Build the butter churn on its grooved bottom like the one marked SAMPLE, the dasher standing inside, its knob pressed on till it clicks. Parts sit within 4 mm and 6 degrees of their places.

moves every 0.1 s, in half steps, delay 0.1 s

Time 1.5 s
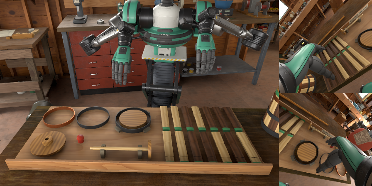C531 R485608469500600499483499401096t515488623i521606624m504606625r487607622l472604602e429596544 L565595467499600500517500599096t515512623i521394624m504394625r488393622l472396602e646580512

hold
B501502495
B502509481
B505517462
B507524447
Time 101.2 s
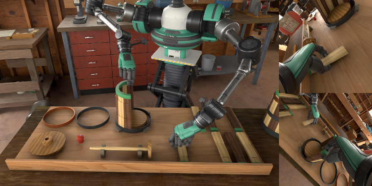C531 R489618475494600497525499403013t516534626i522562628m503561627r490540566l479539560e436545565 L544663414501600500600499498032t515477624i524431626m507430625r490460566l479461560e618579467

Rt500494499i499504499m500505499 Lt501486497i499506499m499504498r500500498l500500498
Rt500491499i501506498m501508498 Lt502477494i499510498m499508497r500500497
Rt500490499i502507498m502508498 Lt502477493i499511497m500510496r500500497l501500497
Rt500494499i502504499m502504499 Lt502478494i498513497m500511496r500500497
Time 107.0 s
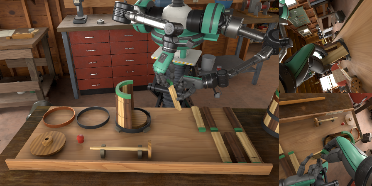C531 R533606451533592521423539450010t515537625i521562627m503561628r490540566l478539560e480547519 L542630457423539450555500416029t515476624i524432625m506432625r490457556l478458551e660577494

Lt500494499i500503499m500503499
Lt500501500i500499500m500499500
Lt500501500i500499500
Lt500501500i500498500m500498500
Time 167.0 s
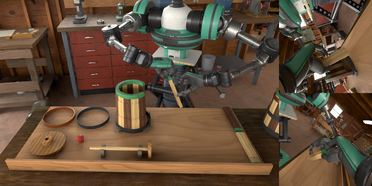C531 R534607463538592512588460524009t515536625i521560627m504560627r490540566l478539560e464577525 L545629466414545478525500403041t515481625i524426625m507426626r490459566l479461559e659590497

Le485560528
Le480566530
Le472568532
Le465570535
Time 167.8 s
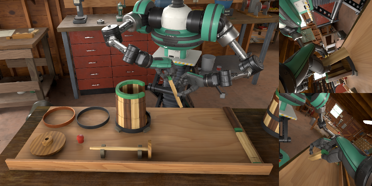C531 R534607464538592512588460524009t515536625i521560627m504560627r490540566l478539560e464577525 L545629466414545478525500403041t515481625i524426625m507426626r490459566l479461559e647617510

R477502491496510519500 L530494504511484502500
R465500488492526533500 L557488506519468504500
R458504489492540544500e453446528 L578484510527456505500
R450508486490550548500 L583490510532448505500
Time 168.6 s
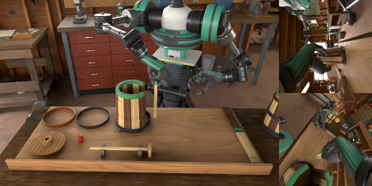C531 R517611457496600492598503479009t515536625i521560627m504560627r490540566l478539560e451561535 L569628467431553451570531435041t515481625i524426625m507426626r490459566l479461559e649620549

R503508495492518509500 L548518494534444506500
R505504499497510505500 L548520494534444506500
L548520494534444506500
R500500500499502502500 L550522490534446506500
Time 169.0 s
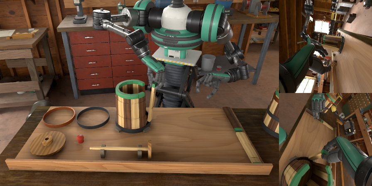C531 R517613456488599488594507467009t515536625i521560627m504560627r490540566l478539560e450559536 L579632466448562442585544471041t515481625i524426625m507426626r490459566l479461559e646618562

R500500500 L552526487534446506500
L556532480535444504500
L558536477535444504500
L559536475534444506500
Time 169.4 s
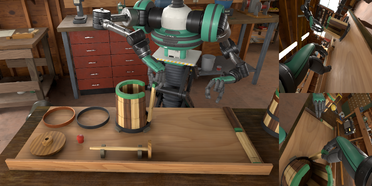C531 R517613456488598488594508466009t515536625i521560627m504560627r490540566l478539560e451559536 L590638463469575442586549517041t515481625i524426625m507426626r490459566l479461559e643614573

L559538475535444507500e505488508
L558534477536444505500e509492501
L557532478535444504500e504500493
L555528482535444504500e496512488
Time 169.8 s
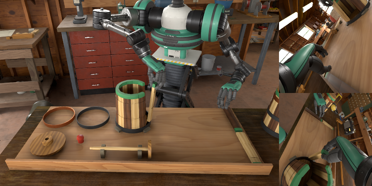C531 R517613456488598488594508466009t515536625i521560627m504560627r490540566l478539560e451558536 L605646458488588455565541564041t515481625i524426625m507426626r490459566l479461559e644612575

L552524482535444504500e492522481
L551518484535442504500e488530474
L549512488536442503500e490532466
L547506496535444504500e481534461
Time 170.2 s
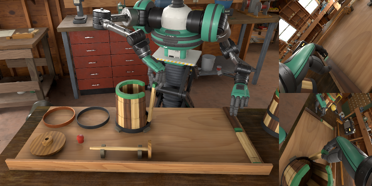C531 R517613456488598488594508466009t515536625i521560627m504560627r490540566l478539560e451559536 L616651455498597474532525591041t515481625i524426625m507426626r490459566l479461559e642617570

L543504502535446504500
L533510511530454504500
L520514517522464502500e491514483
L509518517513480501500e508496495
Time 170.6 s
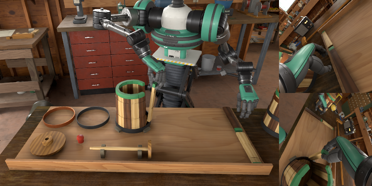C531 R517613456488598488594508466009t515536625i521560627m504560627r490540566l478539560e451558536 L624652457500600494500506600041t515481625i524426625m507426626r490459566l479461559e638622565

L503518511507492500500e516488500
L500516504e511492502
L499508502e503496502
Le502500501
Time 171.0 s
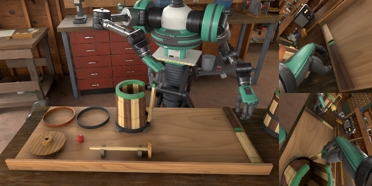C531 R517613456488598488594508466009t515536625i521560627m504560627r490540566l478539560e451558536 L625656459500600500491500600041t515481625i524426625m507426626r490459566l479461559e640621565

L500500500
hold
hold
hold
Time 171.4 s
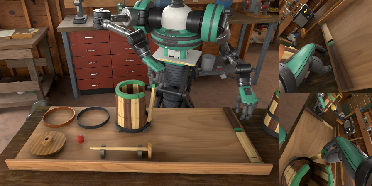C531 R517613456488598488594508466009t515536625i521560627m504560627r490540566l478539560e451559536 L625657459500600500491500600041t515481625i524426625m507426626r490459566l479461559e640621565

Le524482498
Le555460493
L502500501e573442488
L502502501500498500500e573438483
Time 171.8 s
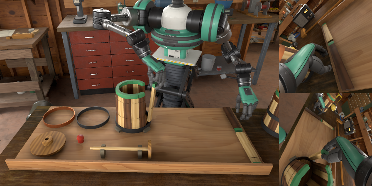C531 R517613456488598488594507466009t515536625i521560627m504560627r490540566l478539560e451558536 L625656459500600500491500600041t515481625i524426625m507426626r490459566l479461559e649615564

Le569434478
L499500502e562434474
Le546446478
hold
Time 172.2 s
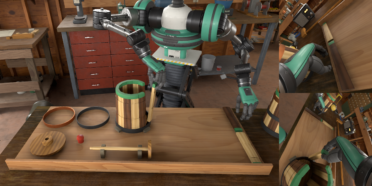C531 R517613456488598488594508466009t515536625i521560627m504560627r490540566l478539560e451558536 L625657459500600500491500600041t515481625i524426625m507426626r490459566l479461559e662602559

hold
hold
R493498503502498501500 L503510499
R488498504506498501500 L504520500501500498500
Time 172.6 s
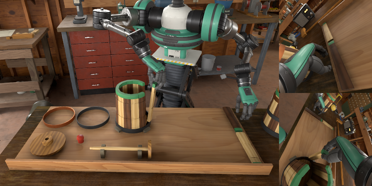C531 R517613456487598488594508467009t515536625i521560627m504560627r490540566l478539560e451558536 L625657459500600500491500600041t515481625i524426625m507426626r490459566l479461559e662601559

R489502503504500500500 L504526500
R496504500502504501500 L499526502
R500506496499506502500 L488518500
R503506495499506502500 L477508500
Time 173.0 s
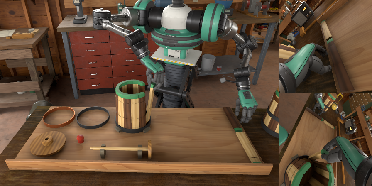C531 R515614456487599490593509465009t515536625i521560627m504560627r490540566l478539560e451559536 L624662460501600501491500600041t515481625i524426625m507426626r490459566l479461559e661603558

R504508493500506500500e505494496 L469502500
R502508492501506498500 L468500502
R485508486503506490500 L470492503500502500500
R465508481509508482500 L478484501
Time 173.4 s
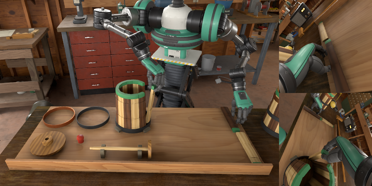C531 R516615455487599491592509462009t515536625i521560627m504560627r490540566l478539560e451558535 L619662460501600500490500600040t514481625i523426625m506426625r490459566l479461559e660605557

R452510478510508476500 L488474500500510500500
R454510479510508476500 L496470502500522500500e524466496
R468514488508504484500 L495478504500544500500e529456499
R484514495504502493500 L490490505500564500500e521464503
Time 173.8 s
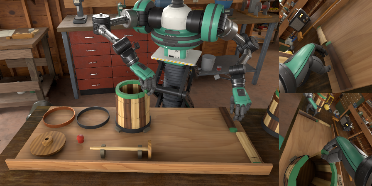C531 R508617451503600499590497457009t515536625i521560627m504560627r490540566l478539560e450565536 L617657460501600500502500600040t515481625i523426625m507426626r490459566l479461559e662603556

R497510498501500498500 L490496505502576501500e513478501
L488494504499578502500e509486493
L486494503499578502500e505500484
L486496503499578502500e498516476
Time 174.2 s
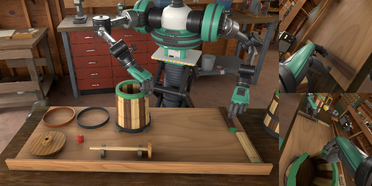C531 R507619451504600499590496457009t515536625i521560627m504560627r490540566l478539560e450567536 L614656461501600500557499582040t515481625i523426625m507426626r490459566l479461559e666598554

L485496505500580500500e499518462
L485494505500580500500e509502450
L487494506499580502500
L487496506502578501500
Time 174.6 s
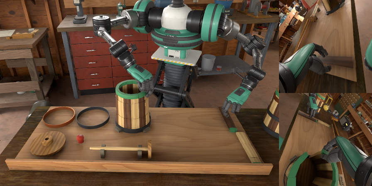C531 R507619451504600499590496457009t515536625i521560627m504560627r490540566l478539560e450567536 L612656462501600500592499539040t515481625i523426625m507426626r490459566l479461559e667599545

L488498504502572501500
L489500503500560500500
L493502503500536500500
L497502501500514500500
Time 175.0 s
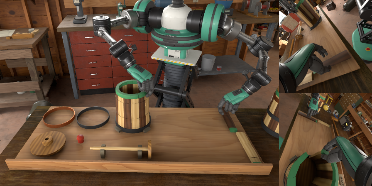C531 R507619450504600499590496457009t515536625i521560627m504560627r490540566l478539560e450567536 L609656463501600500600499499040t515481625i523426625m507426626r490459566l479461559e668596533

L500502500500504500500
L500504500
hold
hold
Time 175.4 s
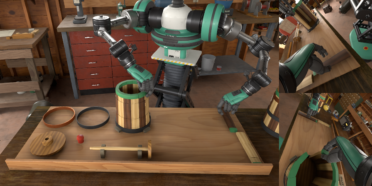C531 R507619451504600499590496457009t515536625i521560627m504560627r490540566l478539560e450567536 L609656463501600500600499497040t515481625i523426625m507426626r490459566l479461559e668596532

hold
L502508501
L504518500
L505526499502502501500
L505528499
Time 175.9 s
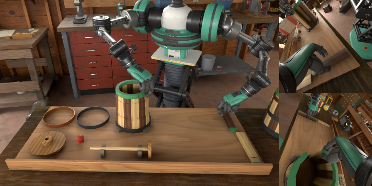C531 R507619451504600499590496457009t515536625i521560627m504560627r490540566l478539560e450567536 L610658463501600500600499497040t515481625i523426625m507426626r490459566l479461559e668597532

L503522499
L500516500
hold
Le503494499
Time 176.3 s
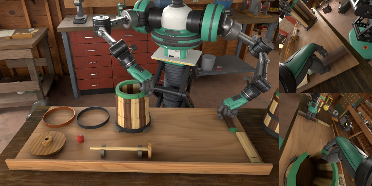C531 R507619451504600499590496457009t515536625i521560627m504560627r490540566l478539560e450567536 L610663463500600501600500496041t515481625i523426625m507426626r490459566l479461559e668597531

hold
hold
Rt498502499i500495499m500494498 L500502500t500496500i500503500m500503500
Rt499501500i500498500m500498500 Lt500494500i500505500m500506500
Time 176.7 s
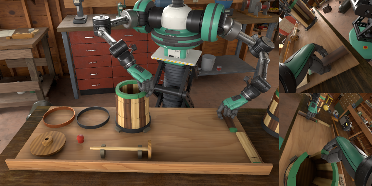C531 R507619451504600499590496457009t515536625i521560627m504560627r490540566l478539560e450567536 L610663463500600501600500496041t515481625i523426625m507426626r490459566l479461559e668597531

Rt501500500i500501500m500501500 Li500505500
Rt501501500i500503500m500502500 Lt500493500i500505500m500506500
Rt501500500i499503500m500503500 Lt500492500i500505500m500506500
Rt500498500i499503500m500503500 Lt500492499i500505500m500506500
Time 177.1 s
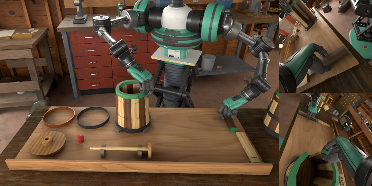C531 R507619451504600500590496457013t515534626i522562627m503561627r490540566l478539560e450567536 L610663463501600501600499496033t515480625i524432626m507433626r490459566l479461559e668597531

Rt500495499i500505499m500505499 Lt500496499i500503500m500501499
Rt500491499i501507499m501508499 Lt500486497i500504499m499505498r500500499
Rt500490499i502507499m502509499 Lt501477494i499507497m499509496r500500497l500500497
Rt500493499i502504499m502504499 Lt502470491i498511496m499512495l501500497
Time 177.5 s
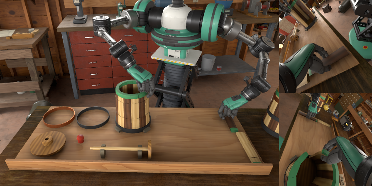C531 R507619451504600500590496457026t515527625i522568626m504568626r490540566l478539560e450567536 L610663463501600501600499496030t515479625i524435626m506435626r490459565l479461559e668597531

Rt500497499 Lt502472492r500500497
Lr500500497l501499498
Ll500500498
Rm501500500 Lr500500497l500500498
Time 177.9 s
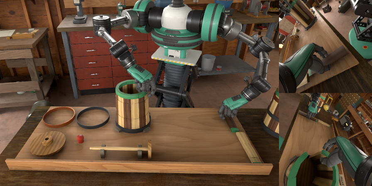C531 R507619451504600500590496457033t515523624i523571626m506571625r490540566l478539560e450567536 L611663463501600501600499496028t515478625i523435625m506435625r490459562l479460556e668597531

Ll500500498
Lr500499497l500499498
R498496499 L497500501
R498482499 L497486501r500499498l500499498
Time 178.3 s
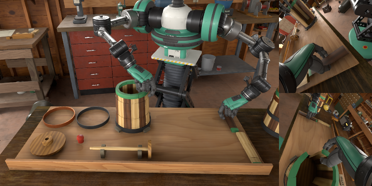C531 R507619451504600500590496457033t515523624i523571626m507571625r490540566l478539560e450567536 L611663463501600501600499496028t515478625i523435625m506435625r490459558l479460553e668597531

R500468500 L495470501498502503500
R502458501 L482446503491510507500
R502458504500498500500 L465430507484518511500r499499499l500499499
R515458509500488500500e506478494 L443426510476530521500
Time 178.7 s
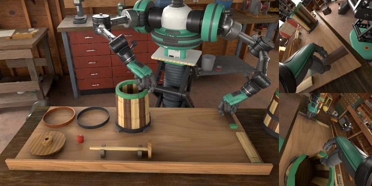C531 R507611451504600499590496457033t515523624i523571626m507571625r490540566l478539560e450564536 L606653463496600495599503490028t515478625i523435625m506435625r490458557l478459551e668597533

R532460517499474502500 L424432510467540527500
R553450525498454499500 L415438510464546530500e492516490
R568442534498442492500 L415444510463548531500
R567450536498438476500 L415456510463548531500
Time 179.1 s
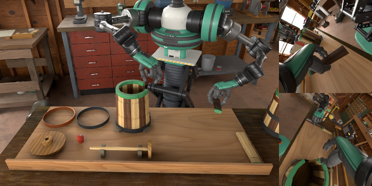C531 R517601456506600500599494484033t515523624i523571626m507571625r490540566l478539560e454561532 L589640464473593476589516458028t515478625i523435625m506435625r490458556l478458551e666600532

R558470535501442459500 L413468509463546531500
R545490527503452453500e529550478 L413478506463546531500
R536504522503462455500e527546481 L413482506463548531500
R525508513503476472500 L413484506463548531500
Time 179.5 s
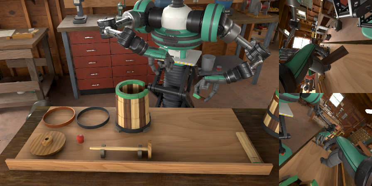C531 R527597461530595506594469516033t515523624i523571626m507571625r490540566l478539560e459568528 L572635465448579468570518430028t515478625i523435625m506435625r490458556l478458551e664604527

R516512508502488485500 L414484504464546532500
R508506502 L416482503464546532500
R503506502 L420484506466544529500
L435488503472534523500
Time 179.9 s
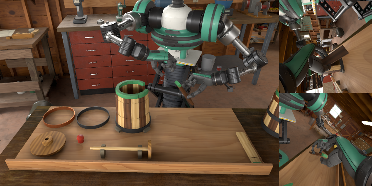C531 R530599463539591510588460524033t515523624i523571626m507571625r490540566l478539560e462573526 L551630466420554473536507407028t515477625i523435625m506435625r490458556l478458551e653612513

L455492501481522516500
L478496501490512508500
L493496500
Lt501474493i499511497r500499499
